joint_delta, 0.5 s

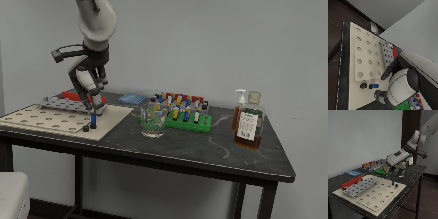R joints 29 16 120 62 26 -128, 597 -209 822, 13 -27 -95, 90 44 0, 21, tips 21 37 177, 22 96 178, 9 62 106, -14 57 94, -30 56 84. Torso joints 428. Base. Camera -288 -203 1078, 93 -24 -27, -22 -97 9

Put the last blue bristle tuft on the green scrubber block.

R501522503563491436486t500509500i501488500m500500499r500500500l500500500
